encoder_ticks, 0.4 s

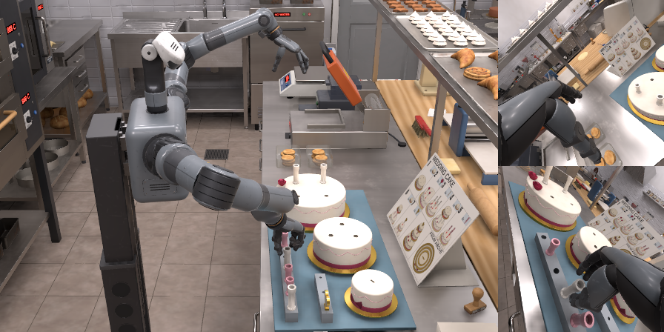R joints 77 91 -102 129 -127 29 -134, 417 -179 125, -1 0 -100, 86 51 -1, 37, tips 17 20 123, 26 74 124, 6 73 124, -13 40 67. L joints 56 105 -35 87 113 -74 -10, 545 511 480, -1 0 -100, -96 27 0, 96, tips 17 13 122, 29 -106 123, 6 -107 125, -18 -107 121. Torso joints 813. Base. Camera 148 -1612 1138, 10 89 -45, 99 -12 -2
2925,3083,892,3517,599,2373,521,37,17,20,123,26,74,124,6,73,124,-13,40,67,2684,3243,1652,3041,3332,1202,1932,96,17,13,122,29,-106,123,6,-107,125,-18,-107,121,813,0,0,2048

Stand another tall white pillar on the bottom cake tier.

2921,3081,893,3515,591,2373,526,25,17,26,123,26,67,124,6,65,124,-13,40,67,2685,3243,1652,3041,3331,1202,1932,96,17,13,122,29,-106,123,6,-107,125,-18,-107,121,813,0,0,2048
